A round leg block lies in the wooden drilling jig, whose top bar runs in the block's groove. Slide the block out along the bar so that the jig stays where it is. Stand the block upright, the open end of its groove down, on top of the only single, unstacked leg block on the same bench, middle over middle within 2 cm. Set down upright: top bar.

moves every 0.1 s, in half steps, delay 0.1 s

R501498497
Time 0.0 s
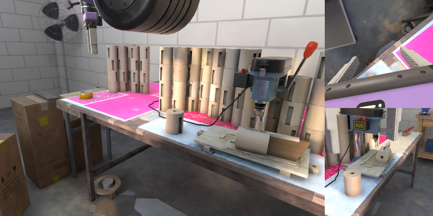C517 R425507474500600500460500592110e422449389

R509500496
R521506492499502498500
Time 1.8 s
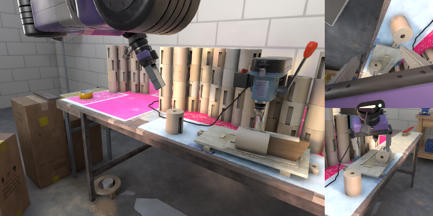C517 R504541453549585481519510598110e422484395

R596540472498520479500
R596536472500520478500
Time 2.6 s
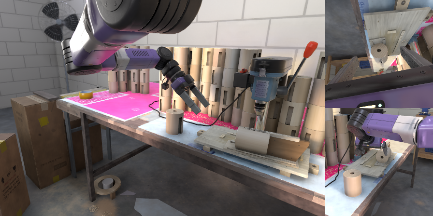C517 R546560440564567462550502587110e442509406

R562528477501506491500
R541518484500502496500
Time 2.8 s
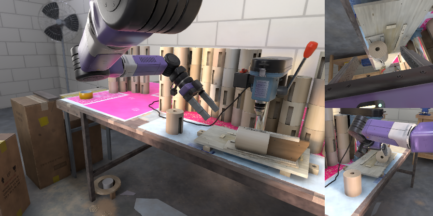C517 R553563437565565460552500585110e446513407

R522508491
R507502495500500500500
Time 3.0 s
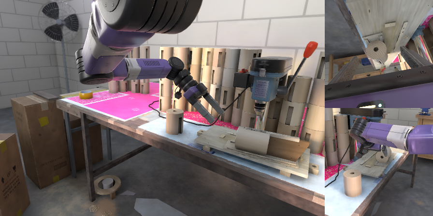C517 R556565436565564460553500585110e447514408

hold
R499496498
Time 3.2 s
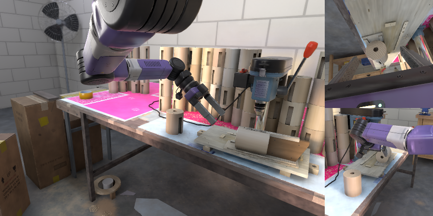C517 R556565436565564460553500585110e448514408

hold
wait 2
R499494498
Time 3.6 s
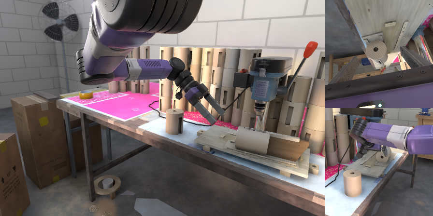C517 R556565436565564460553500585110e447514408

hold
hold
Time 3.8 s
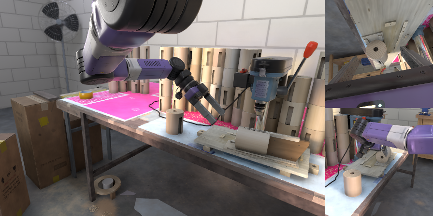C517 R556564436565564460553500585110e447514408

R502500495
R508504488e503512497
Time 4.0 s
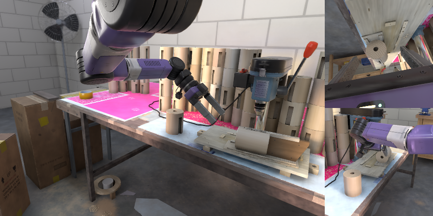C517 R556564436565564460553500585110e447514408

R517510478
R533522464500498500500
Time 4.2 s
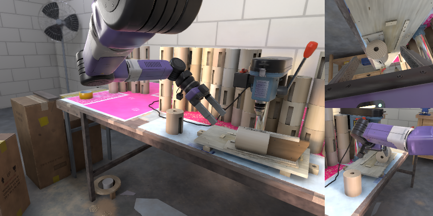C517 R558566434565564460553500585110e448516407

R550532451
R561540447500498500500
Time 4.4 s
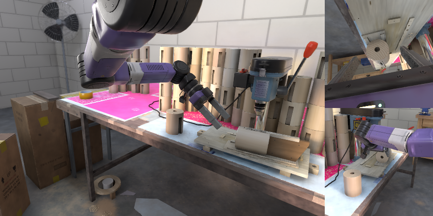C517 R563570429565564460552500585110e449518406

R567542451500496500500
R565538456
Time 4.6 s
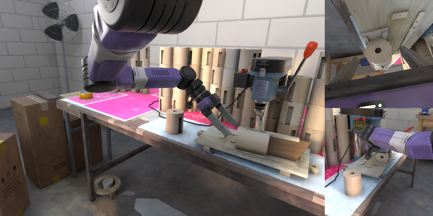C517 R570575423566564461551500586110e452521407

R557532463
R545524472
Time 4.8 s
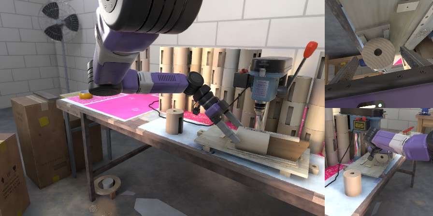C517 R577579419566564461551500586110e456523407

R533518481e523518500
R524512484
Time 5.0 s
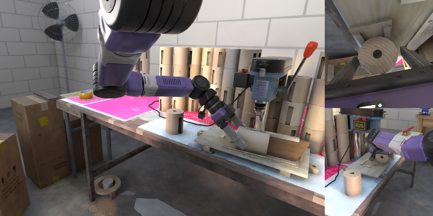C517 R580581417566564461551500586110e459525407

R517508489
R509504495
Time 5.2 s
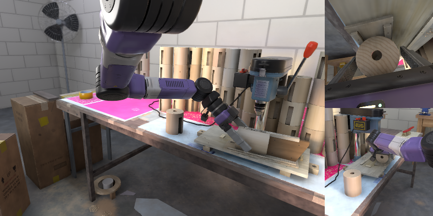C517 R582582416566564461551500586110e460526407

R503500497
hold
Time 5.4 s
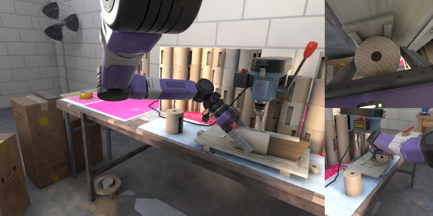C517 R583582415566564461551500586110e461526407

R499496498500500500460
R499496498500500500460
R499498498500500500460
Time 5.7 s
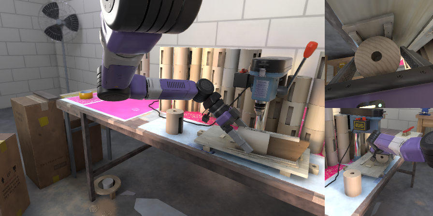C517 R583582415566564461551500586110e461526407

R499498498500500500460
R499498498500500500460
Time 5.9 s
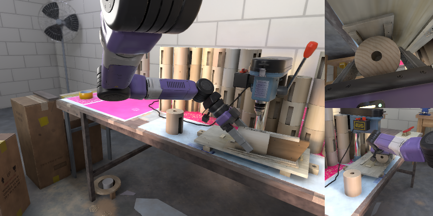C517 R583582415566564461551500586081e461526407

R499498498502500499490
R499498498502500499490
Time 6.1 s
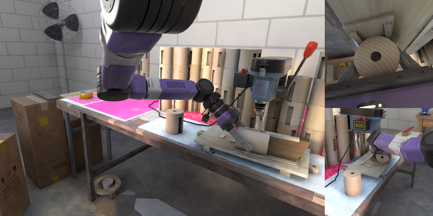C517 R583582415566564461551500586082e460526407

R501498497500500500490
hold
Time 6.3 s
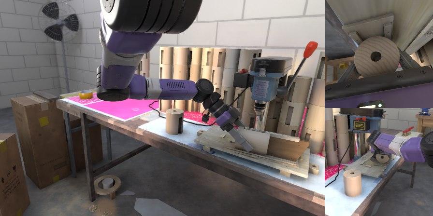C517 R583582415566564461551500586082e460526407

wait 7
Re503508497
Re506522489
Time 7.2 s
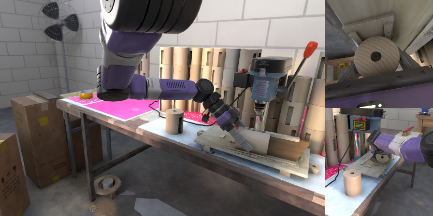C517 R583582415566564461551500586082e461527407

Re508532482
Re507532480
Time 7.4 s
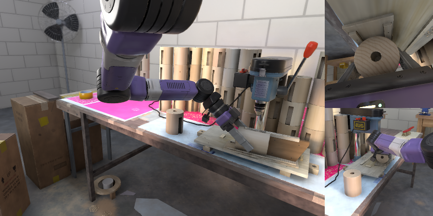C517 R583582415566564461551500586082e461530405

R491498504
R480496510
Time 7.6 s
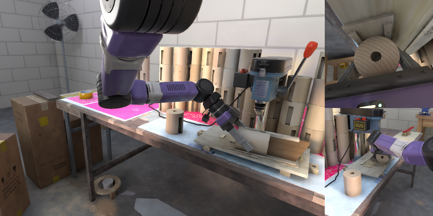C517 R583582415566564461551500586082e461532403

R468496518
R463496521
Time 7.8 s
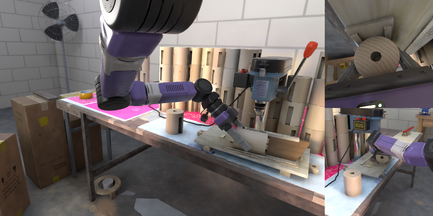C517 R580582417566564461551500586082e459532403

R459496522
R459496522
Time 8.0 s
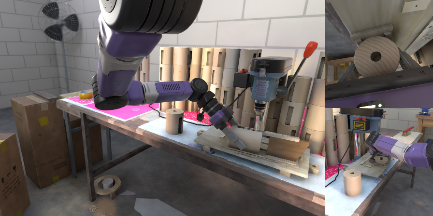C517 R576582420566564461551500586082e457531402

R459496522
R459496522e482498492
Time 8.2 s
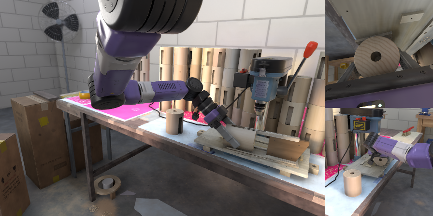C517 R571582422566564461551500586082e455531401

R459496522e484500491
R458494520501500502500
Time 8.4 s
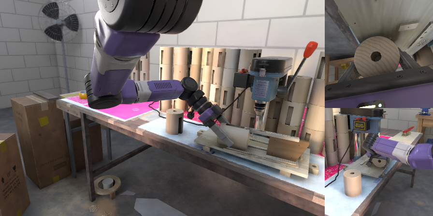C517 R567582425566564461551500586082e453531400

R460482524507502508500
R463468527513506512500
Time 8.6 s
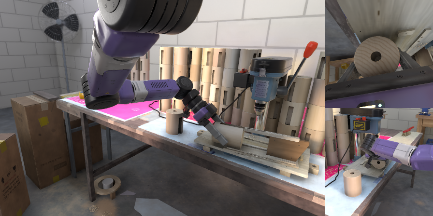C517 R562582428565565462551500586082e450528401

R467460525518508519500
R472456521522508524500
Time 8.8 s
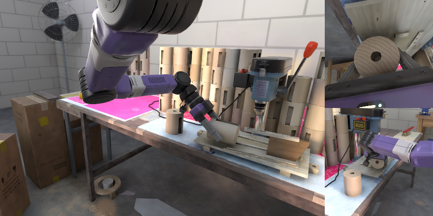C517 R558578431561571464553498585082e449522404

R476456522524508525500
R479456523524510525500
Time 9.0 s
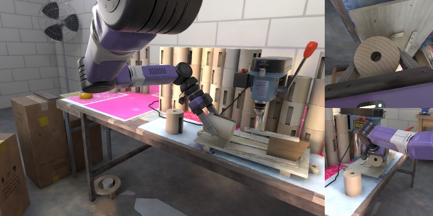C517 R555574434552580470556495583082e448513408

R478456526524510525500
R477456528524510523500
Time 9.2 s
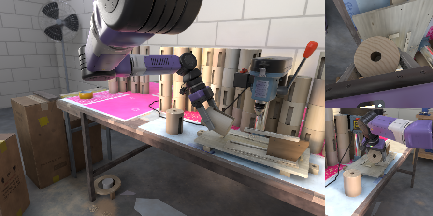C517 R553569437543587476560493580082e449505412

R475456529524510523500
R473456530524508525500
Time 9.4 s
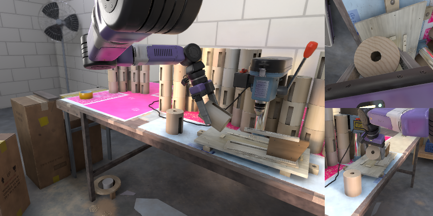C517 R550565440534592483563491577082e450497415

R471460530524508525500e513440518
R470462533524510525500
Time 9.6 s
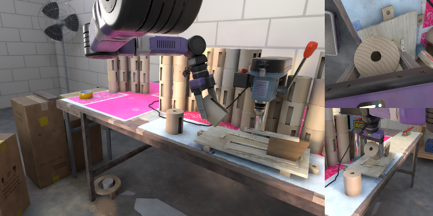C517 R547561444525596491567490574082e452490417

R469466537524510525500
R466468541524508525500
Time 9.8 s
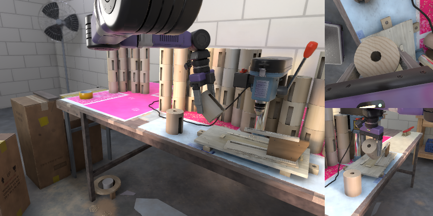C517 R544557448516599500571489570082e454484419

R464474540524508523500
R466480539522508524500e511478506
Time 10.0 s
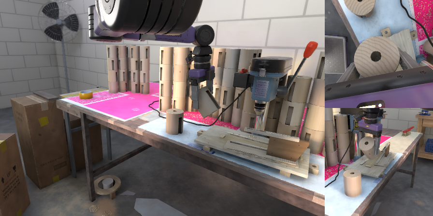C517 R540554453507599509573489567082e455479419

R472486532517506517500
R481490522511504511500
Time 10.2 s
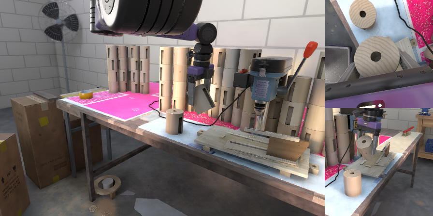C517 R536553457499599517576490564082e456478420

R489494511507502506500
hold
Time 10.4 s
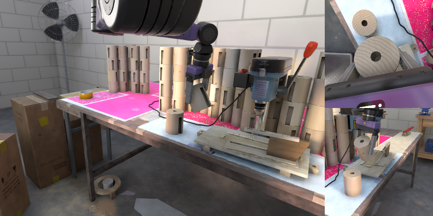C517 R535553459496598520577491563082e457477420

Re495518498
Re495518498
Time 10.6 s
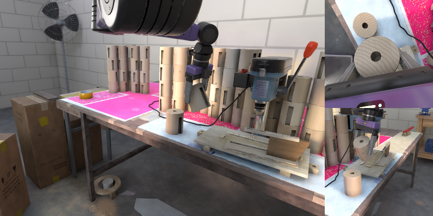C517 R534553459495598521578491562082e457478420

hold
hold
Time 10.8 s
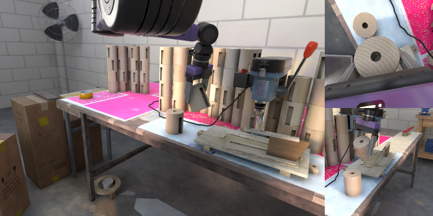C517 R534553459495598521578490562082e456479420

R489494506504502505500
R478494515510504509500e498498501
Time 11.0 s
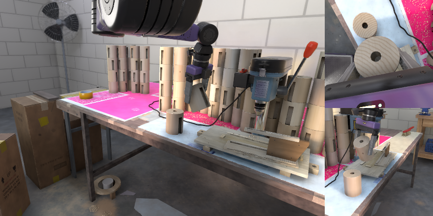C517 R534553460495598521578491562082e456478420

R465492526516506515500e496504500
R454492537521508522500
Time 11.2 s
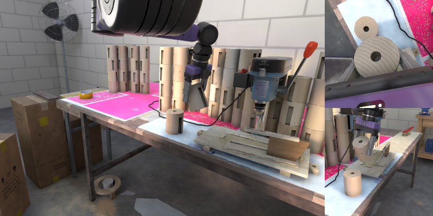C517 R531553462491596526579491560082e456479420

R449492541525510527500e498498501
R449490541525510527500e498500501
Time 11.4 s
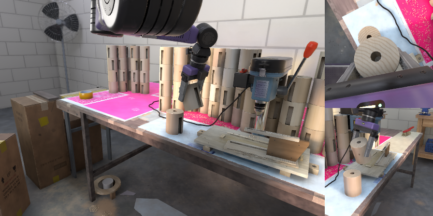C517 R526552467483592535582493557082e456478420

R449494541525508527500e496504500
R453498539524508525500e498500501
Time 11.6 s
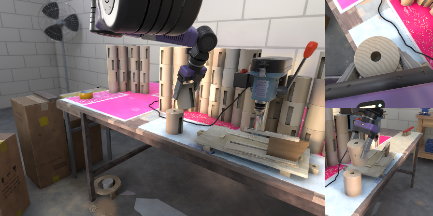C517 R520552472476586544585496553082e455478420

R464510529518506519500
R476516520511504511500
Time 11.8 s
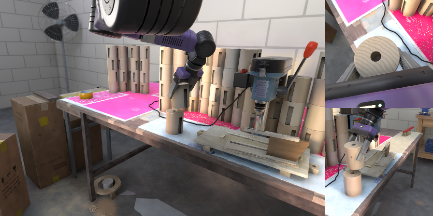C517 R515552476470580552586499551082e455478420

R488520509
R496516500
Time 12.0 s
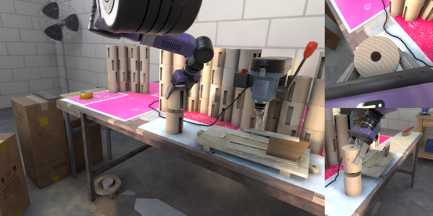C517 R513555478468577555587500550082e455480419

R499512498502500499500
R499508498
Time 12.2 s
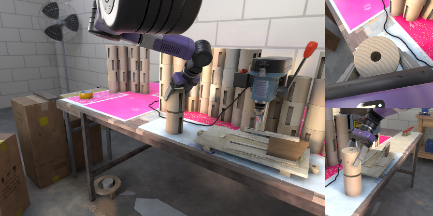C517 R513557478468577555587500549082e455481419

hold
R501498497
